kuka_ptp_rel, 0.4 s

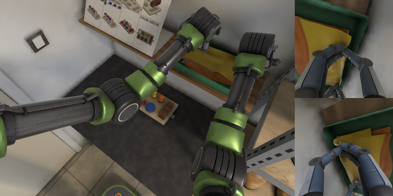R joints -12 46 68 -19 -57 -156, 836 -98 467, 34 0 -94, -93 15 -34, 0, tips 0 -13 143, 12 -2 144, -12 0 145. L joints -14 47 67 -19 -56 -157, 838 77 466, 34 -1 -94, 94 11 34, 0, tips 0 5 146, 12 -9 146, -12 -7 147. Torso joints 819. Base. Camera 212 -66 991, 43 30 -85, 59 -81 1

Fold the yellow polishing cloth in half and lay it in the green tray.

R: PTP_REL {A1 -0.03, A2 -0.50, A3 0.53, A4 -0.02, A5 -0.03, A6 0.02}
R: GRIP(19.8)
R: SET_thumb({thumb_x 0.0, thumb_y -20.4, thumb_z 5.4})
R: SET_index({index_x 0.0, index_y 29.7, index_z 6.0})
R: SET_middle({middle_x 0.0, middle_y 30.6, middle_z 5.3})
L: PTP_REL {A1 -0.04, A2 -0.56, A3 0.82, A4 0.01, A5 -0.25, A6 -0.06}
L: GRIP(17.8)
L: SET_thumb({thumb_x 0.0, thumb_y 34.5, thumb_z 10.0})
L: SET_index({index_x 0.0, index_y -25.2, index_z 6.5})
L: SET_middle({middle_x 0.0, middle_y -28.9, middle_z 7.0})
